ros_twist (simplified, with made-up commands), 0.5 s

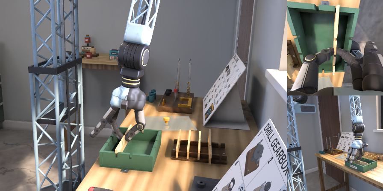R 352 -489 69, -10 0 -99, -99 -1 10, 0, tips 0 -13 175, 30 102 174, 0 10 177, -30 102 174. Camera 607 -1576 516, -17 95 -26, 98 18 2

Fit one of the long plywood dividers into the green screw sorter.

twist: {linear: {x: 0.000, y: -0.001, z: -0.024}, angular: {x: 0.00, y: 0.02, z: 0.00}}
gripper: {position: 0.000}
thumb: {thumb_x: 0.000, thumb_y: -0.033, thumb_z: 0.016}
index: {index_x: 0.000, index_y: -0.010, index_z: 0.008}
middle: {middle_x: 0.000, middle_y: 0.053, middle_z: 0.029}
ring: {ring_x: 0.000, ring_y: -0.010, ring_z: 0.008}
